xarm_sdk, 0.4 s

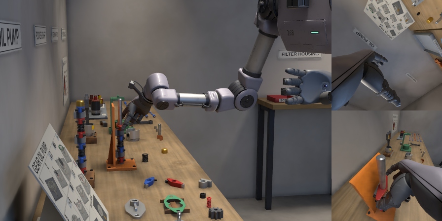R 506 -520 158, 55 -4 -83, -13 -99 -4, 51, tips 14 3 124, 25 92 126, 5 45 62, -12 42 56, -28 40 50. L 294 366 373, 49 86 12, -87 49 6, 96, tips 15 12 123, 26 -105 124, 5 -106 125, -16 -106 122, -40 -102 103. Base. Camera 912 1210 504, -31 -94 -16, -95 32 0
right.set_servo_cartesian([506.0, -520.1, 158.1, -177.2, -33.4, -8.9])
right.set_gripper_position(451)
right.move_thumb(14.2, 2.6, 124.4)
right.move_index(24.6, 92.4, 125.8)
right.move_middle(5.0, 44.8, 62.4)
right.move_ring(-11.7, 42.5, 55.7)
right.move_little(-27.8, 40.3, 50.5)
left.set_servo_cartesian([293.9, 366.1, 372.6, 27.9, 82.1, 88.6])
left.set_gripper_position(850)
left.move_thumb(15.0, 12.0, 123.1)
left.move_index(25.9, -105.4, 124.4)
left.move_middle(5.0, -106.2, 125.3)
left.move_ring(-16.1, -106.4, 121.7)
left.move_little(-39.7, -102.0, 103.2)
base.move(0.0, 0.0, 0.0)

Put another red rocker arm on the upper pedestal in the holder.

right.set_servo_cartesian([505.8, -520.2, 158.3, -177.2, -33.4, -9.0])
right.set_gripper_position(494)
right.move_thumb(14.1, -1.8, 124.4)
right.move_index(24.7, 95.5, 125.9)
right.move_ring(-11.6, 42.5, 55.6)
right.move_little(-27.4, 39.5, 51.0)
